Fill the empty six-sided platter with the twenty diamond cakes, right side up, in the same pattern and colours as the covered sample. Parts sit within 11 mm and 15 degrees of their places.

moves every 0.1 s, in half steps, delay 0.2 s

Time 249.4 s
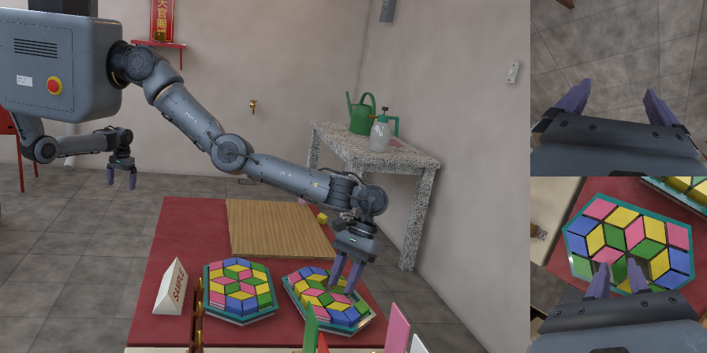C517 R555632480475593472426500568040e485570525 L362664697500600500404500529094e317607619

hold
R500494506
R500486516502496499500
R498486538503490497500
R494492568503484497500
R494496592505478496500
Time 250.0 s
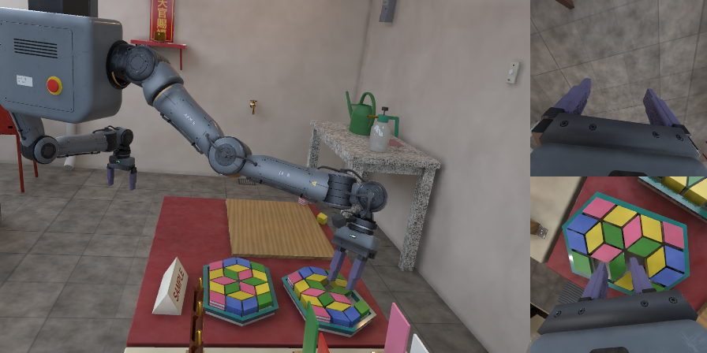C517 R556630483476593472425500566040e483572525 L363664697500600500404500529094e317607619

R495500603507474496500
R496500608507474496500
R496500608507474496500
R495502609509474498500
R495502609507474499500
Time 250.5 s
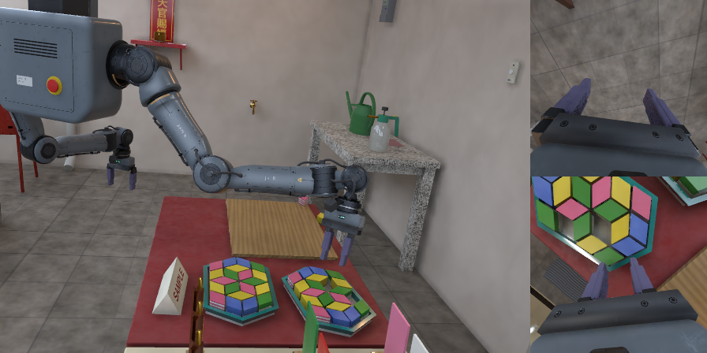C517 R554629509486595473412501548040e473587532 L362664697500600500404500529094e317607619

R495500609507474499500e484522534
R495500609509474498500
R494500607509474498500
R494502607507474499500
R495502609508474501500
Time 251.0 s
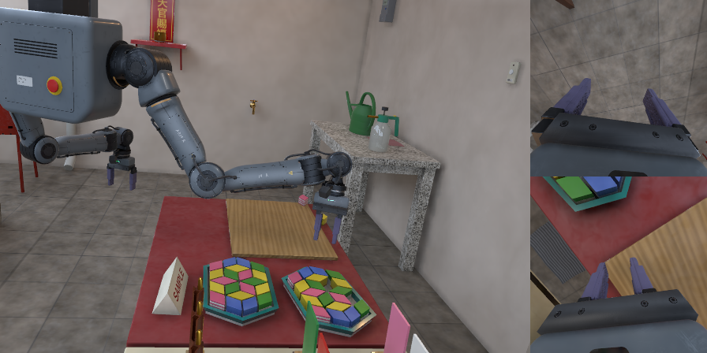C517 R553629539495597477403500524040e468594542 L363664697500600500404500529094e317607619

R495500609510472499500 L500500500
R494498607510474499500
R492500609508474501500
R492500609508474501500
R494500607508474501500
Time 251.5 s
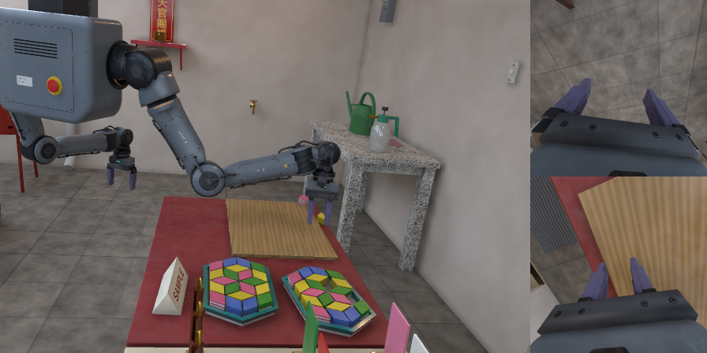C517 R552629570500599484400500498040e466598555 L362664697500600500404500529094e317607619

R494500607508474501500
R492500609508474501500
R492500609507474502500
R492500609508474504500
R492500606508474504500
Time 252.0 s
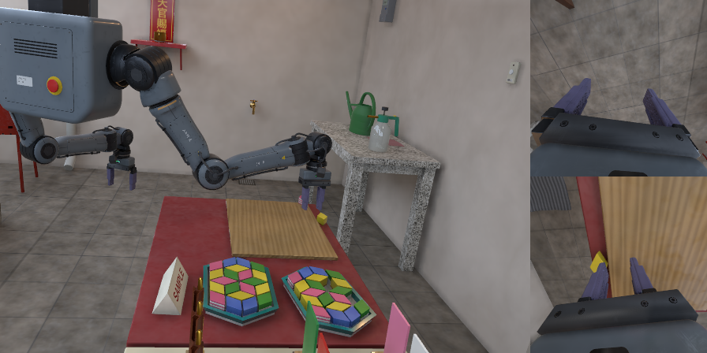C517 R550629597503600491403500476040e467597570 L362664697500600500404500529094e317607619

R493498603507474502500
R494498592507476502500
R493500576507482502500
R495500556504488502500
R497500537503490500500
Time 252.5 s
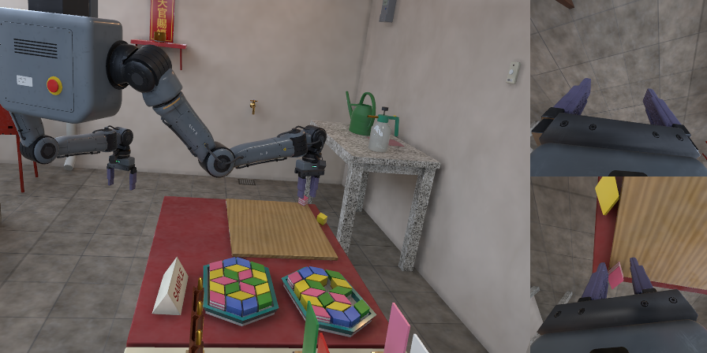C517 R548629628501600498413500451040e469591585 L362664697500600500404500529094e317607619

R500498521503494500500
hold
hold
hold
hold
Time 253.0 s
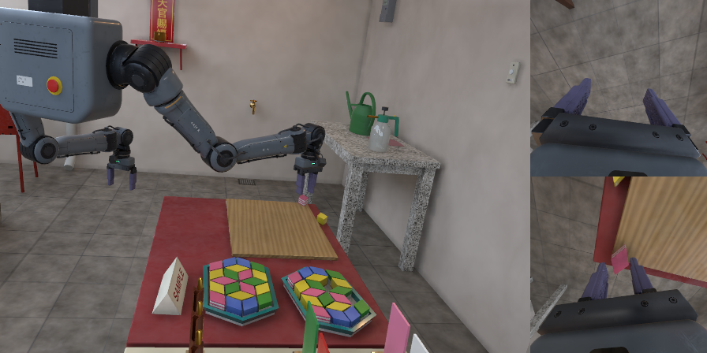C517 R548629636500600500416500446040e470588590 L362664697500600500404500529094e317607619

R497512500
R497522500498500501500
R497524500
R500520500
R500512500
hold
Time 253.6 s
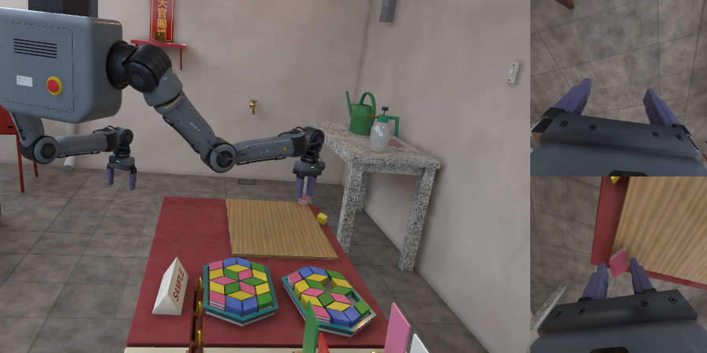C517 R547632635500600500416500446040e470589589 L362664697500600500404500529094e317607619

hold
R500500500500500500497
hold
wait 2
R500500500500500500497
hold
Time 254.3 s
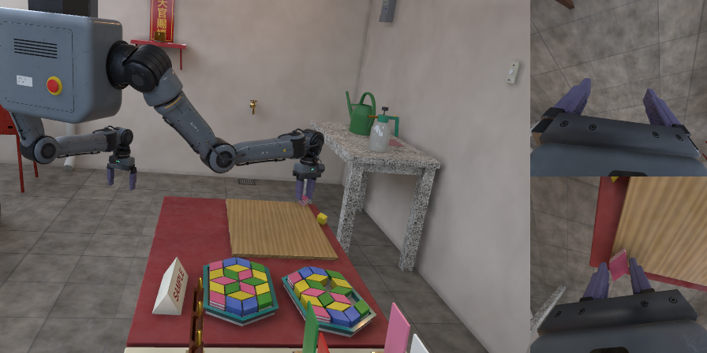C517 R547634635500600500416500446037e470589589 L362664697500600500404500529094e317607619

R500500500500500500497
hold
R500500500500500500497
hold
R500498500500500500497
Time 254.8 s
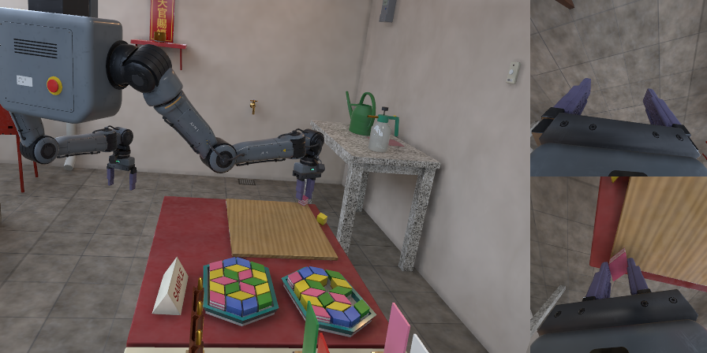C517 R547634635500600500416500446030e470589589 L362664697500600500404500529094e317607619

R499484498
R501470492
R502466465500502500500
R503468432500504500497
R502482407500504500500
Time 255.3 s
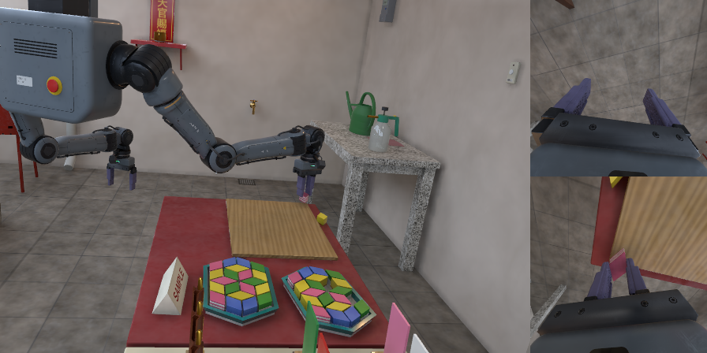C517 R547630634500600500416500446028e470589589 L362664697500600500404500529094e317607619

R502494397500506500500
R503498395500506500500
R506500395498504501500e488520455
R505500394498506501497e491516455
R504500392500506500500e491514461
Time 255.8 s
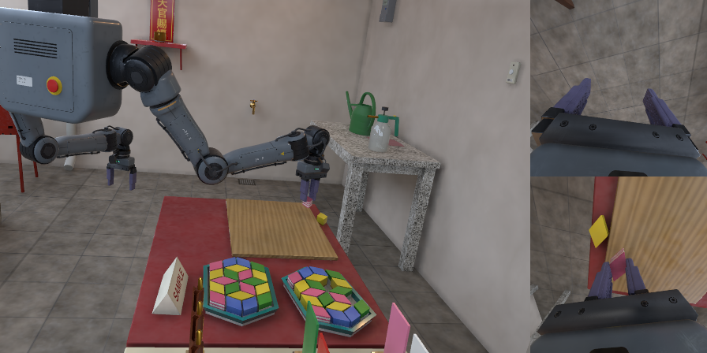C517 R547626610500600500414500450027e466595580 L362664697500600500404500529094e317607619

R503500395500506500500e490512464
R502502397498506501500
R503500395498506501500
R505500394
R505500394499504498500
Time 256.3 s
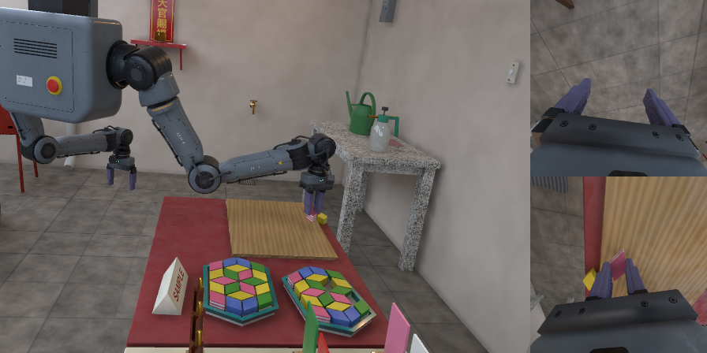C517 R548626578500600500411500455026e463599569 L362664697500600500404500529094e317607619

R503500395499506498500
R503500395500506500500
R506498395500506500500
R505498394498506501500
R503500395498506501500
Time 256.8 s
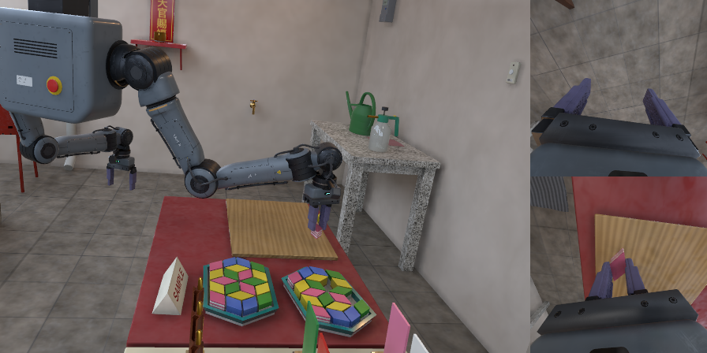C517 R549626551500600501409500459026e464599560 L362664697500600500404500529094e317607619

R503500395499506498500
R503500395499506498500
R503500395500506500500
R503500395500506500500
R505500397497506500500
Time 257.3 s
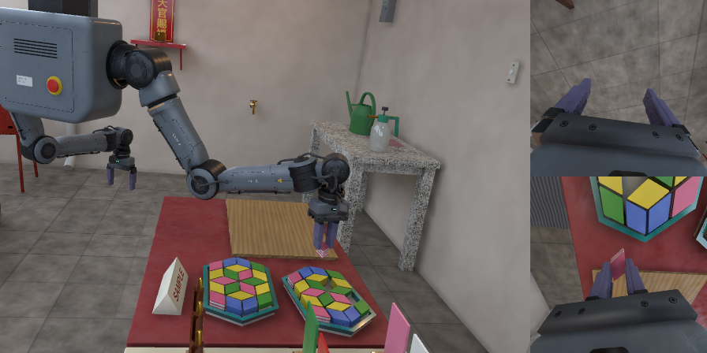C517 R550626519500600500406500465026e468596549 L362664697500600500404500529094e317607619

R504500405497504500500
R503500419500504500500
R503500435
R502502456499502498500
R501504473
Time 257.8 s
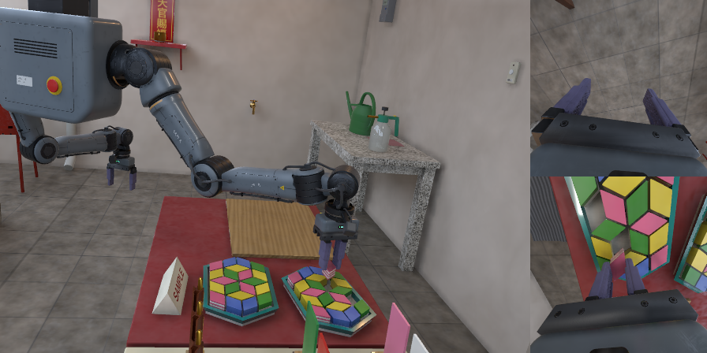C517 R550627493499600501405500469026e472589535 L362664697500600500404500529094e317607619

R498504488
hold
hold
R500502500497502500500
R499508498
